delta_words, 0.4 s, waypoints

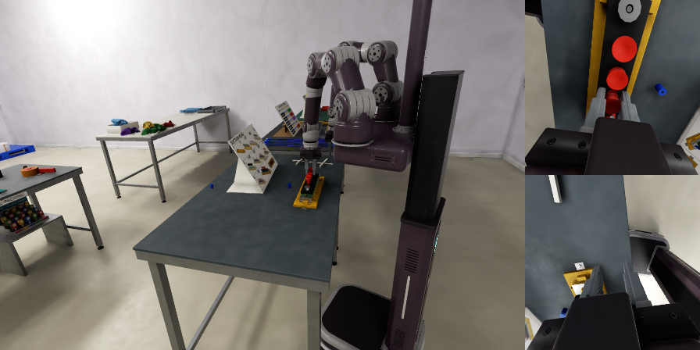R 349 446 1368, 0 100 0, 95 0 -31, 34. L 199 475 1210, 0 100 0, -95 0 31, 23. Base. Camera 569, -3 36 93, 100 7 0

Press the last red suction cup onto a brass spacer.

R left 1 tipaway 0 L down 11 tipaway 0 close 9 B500500500
